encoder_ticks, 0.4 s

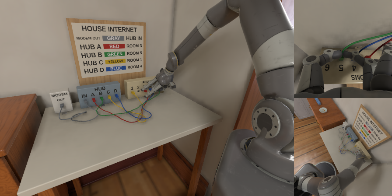R joints 53 36 24 100 -19 21 -98, 649 -364 865, 47 -15 -87, 36 93 3, 0, tips 0 -15 158, 30 120 161, 0 8 161, -30 116 164. Torso joints 662. Base. Camera 164 402 1223, 55 -72 -42, -79 -61 1
2654,2457,2319,3184,1826,2289,930,0,0,-15,158,30,120,161,0,8,161,-30,116,164,662,0,0,2048

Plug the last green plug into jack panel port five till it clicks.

2636,2482,2311,3139,1816,2311,929,0,0,-8,155,30,113,166,0,-2,156,-30,117,164,662,0,0,2048
